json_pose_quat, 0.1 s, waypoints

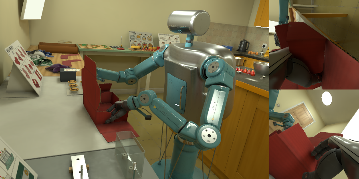R 601 -151 91, 28 75 -60, 0 63 78, 48, tips 15 15 124, 21 78 125, 4 78 125. L 566 101 18, 75 6 -66, -9 100 0, 0, tips 14 -35 125, 21 -47 124, 5 -49 123. Base. Camera 784 923 458, -36 -88 -31, -93 35 10
{"right": {"position": [0.601, -0.151, 0.091], "rotation": [0.127, 0.059, 0.893, 0.428], "gripper": 0.048, "thumb": [0.015, 0.015, 0.124], "index": [0.021, 0.078, 0.125], "middle": [0.004, 0.078, 0.125]}, "left": {"position": [0.566, 0.101, 0.018], "rotation": [0.413, -0.040, 0.910, 0.017], "gripper": 0.000, "thumb": [0.014, -0.035, 0.125], "index": [0.021, -0.047, 0.124], "middle": [0.005, -0.049, 0.123]}, "base": [0.000, 0.000, 0.000]}

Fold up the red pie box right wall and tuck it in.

{"right": {"position": [0.600, -0.123, 0.085], "rotation": [0.154, 0.032, 0.925, 0.346], "gripper": 0.050, "index": [0.021, 0.079, 0.125], "middle": [0.004, 0.079, 0.126]}, "left": {"position": [0.565, 0.103, 0.003], "rotation": [0.415, -0.034, 0.909, 0.017], "thumb": [0.017, -0.058, 0.116], "index": [0.020, -0.040, 0.120], "middle": [0.005, -0.047, 0.122]}}
